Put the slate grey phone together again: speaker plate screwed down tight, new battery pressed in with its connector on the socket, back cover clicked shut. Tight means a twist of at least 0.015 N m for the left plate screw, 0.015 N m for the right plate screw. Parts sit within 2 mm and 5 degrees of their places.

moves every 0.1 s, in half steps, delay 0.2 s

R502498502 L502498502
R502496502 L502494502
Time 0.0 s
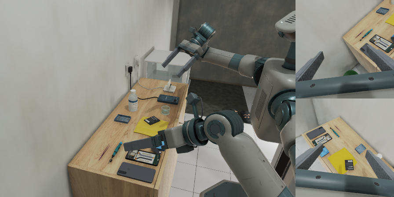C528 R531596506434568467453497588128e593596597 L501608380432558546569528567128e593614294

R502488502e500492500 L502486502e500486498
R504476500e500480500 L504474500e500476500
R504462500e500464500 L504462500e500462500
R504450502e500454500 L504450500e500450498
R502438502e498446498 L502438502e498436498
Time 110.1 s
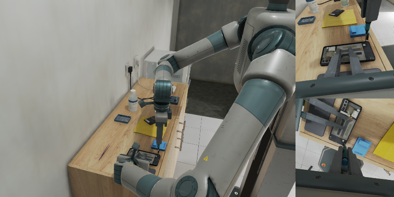C528 R519659444500600500531500595014e535599527 L500678441521549584597500475022e534603328

hold
R502514504
hold
hold
R502506504
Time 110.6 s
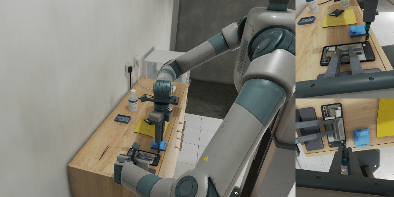C528 R519659444500600500553500585014e537602526 L500678441521549584597500475022e534603328

R502496502
R502488496e490486497
R499482486e479474488
R490480465e469462469
R484488443e470468447
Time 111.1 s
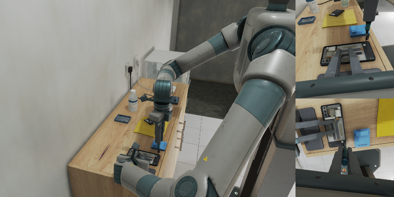C528 R519658443500600500553500585014e536600526 L499678441521549584597500475022e534603328

R479494430
R479498428500492500500
R485498447500456502500
R493498473498416502500
R499498494498386502500
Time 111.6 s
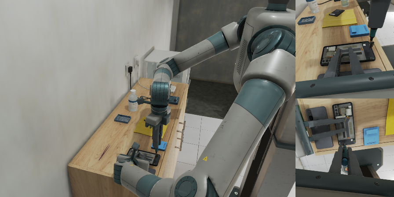C528 R515657431500600501551499586014e530595513 L500678441521549584597500475022e534603328

R502496502498372500500
R502498502500368498500
R502498500500368498500
R502498500502370498500e484466498
R502498502500372500500
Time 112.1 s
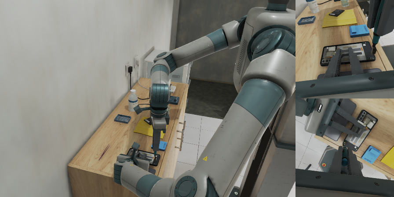C528 R514657429499600500470500596014e525585513 L500678441521550584597500475022e534603328

R502498502500372500500
R502498502500370500500
R502498502500368500500
R502498502500368500500
R502498502500368500500
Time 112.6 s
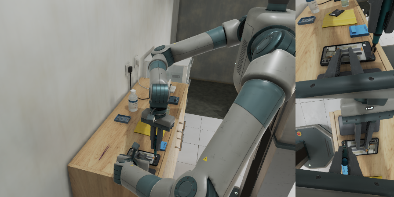C528 R514657429499600500403499523014e522577513 L500678441521549584597500475022e534603328

R502498502500366500500
R502498502500366500500
R500498500500366500500
R502498500502368500500
R502498502502368500500
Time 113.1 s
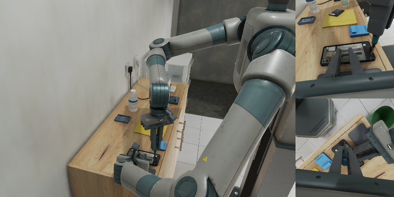C528 R514657429499600500426499433014e519568512 L500678441521549584597500475022e534603328

R502498502502368500500
R500498502502368500500
R502498500500368500500
R502498502500368500500
R502498502500366500500
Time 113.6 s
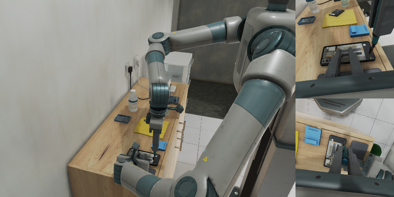C528 R514657429499600500503500400014e517561509 L500678441521549584597500475022e534603328

R502498502502366500500
R502498502502368500500
R502498502502372500500
R502498502500406500500
hold
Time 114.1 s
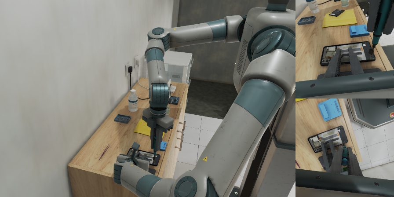C528 R514657429500600500584501446014e516556507 L500678441521549584597500475022e534603328

hold
R502498502500494500500
hold
hold
hold
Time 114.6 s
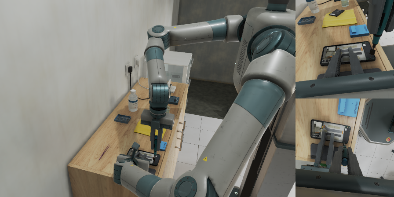C528 R514657429500600500597500476014e516555507 L500678441521549584597500475022e534603328

R502502500
R502506500
R502508500
R502508500
R502508502
R502510502
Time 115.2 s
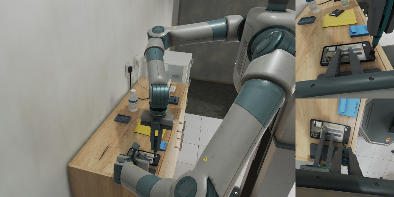C528 R514658429500600500597500476014e516556506 L500678441521549584597500475022e534603328

hold
hold
R502498502
R502494502
hold
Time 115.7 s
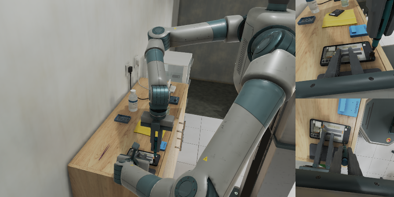C528 R514659429500600500597500476014e516556506 L500678441521549584597500475022e534603328

R502498502
R502502502
R502508502
hold
hold
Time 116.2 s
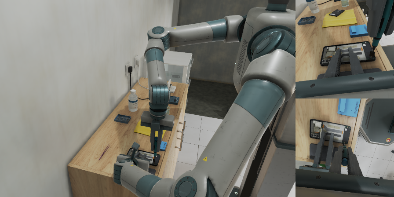C528 R515659429500600500597500476014e516556506 L500678441521549584597500475022e534603328

hold
hold
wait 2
R502504502498546500500
R502504502498594500500
R500504502498630500500
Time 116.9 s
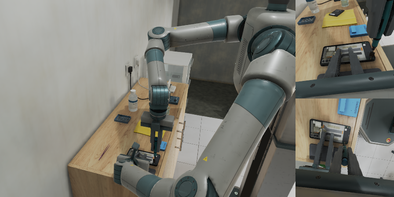C528 R515659429500600500597500475014e516557506 L500678441521549584597500475022e534603328

R500504502500642500500
R500504502500644500500
R500504502500644502500
R500504502498646502500
R500504502498646502500
